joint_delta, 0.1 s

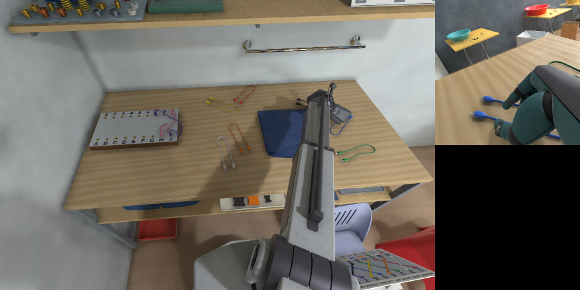R joints 27 80 253 -56 -64 146, 718 -517 874, 51 -51 -69, -73 -68 -4, 4, tips 15 31 122, 15 64 122, 6 36 87, -8 31 79, -18 32 70. Torso joints 635. Base. Head -5 53. Camera 28 164 1606, 60 -5 -80, -8 -100 0

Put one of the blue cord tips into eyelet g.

R509497524500509497500t500500500i499500500m500500500r500500500l500500501 B500500500
